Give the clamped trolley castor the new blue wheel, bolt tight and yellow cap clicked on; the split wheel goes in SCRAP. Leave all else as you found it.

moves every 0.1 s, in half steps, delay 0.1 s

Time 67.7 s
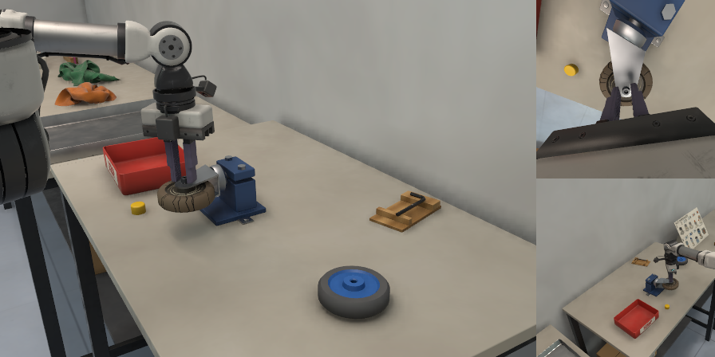C522 R460594477500600500590500457019e375524446

R499500503500630500500
R500500500502628499500e497526502
R500500500502628499500
R500500500503628501500
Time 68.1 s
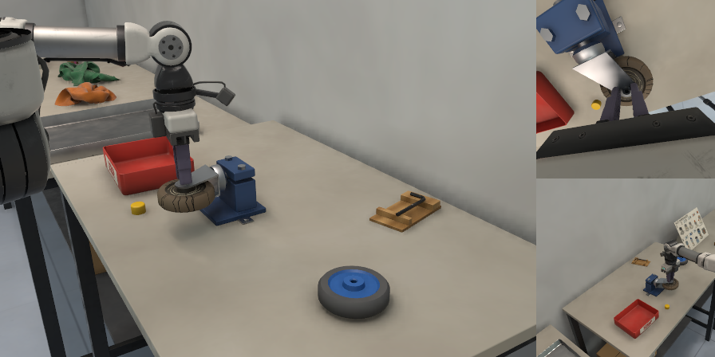C522 R461594477500600500522500402019e374529447

R500500500501630502500
R500500500501630502500
R500500500500628500500
R500500500500628500500
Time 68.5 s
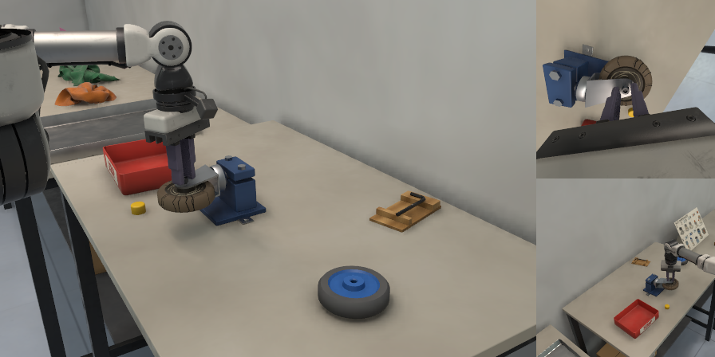C522 R460594477500600500437500422019e374532447

R500500500500628500500
R500500500500630500500
R500500500502630499500
R500500500502620499481
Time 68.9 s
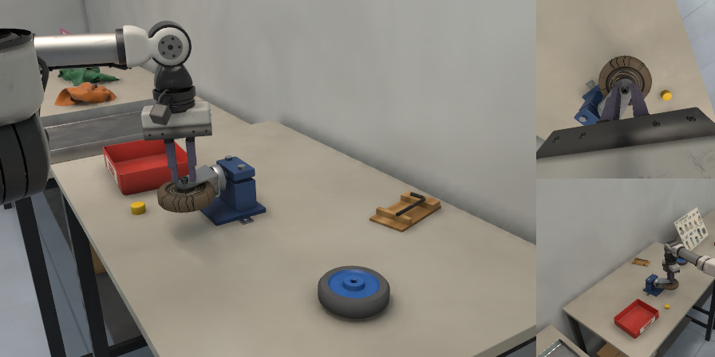C522 R460594477500600500400500500019e374535447

R500500500501578502500
R500500500501532502500
hold
R498500501500500500500
